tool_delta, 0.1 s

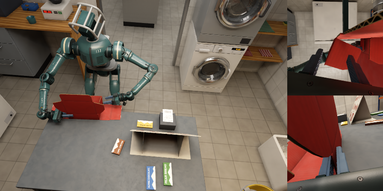R -496 1136 745, 100 5 8, 8 -1 -100, 8. L -261 1147 899, -96 28 -3, -4 -24 -97, 54. Base. Camera 1194, 3 76 64, 100 -4 0

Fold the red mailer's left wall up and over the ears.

R495499502501499501496 L503489478489492490510 B500500500
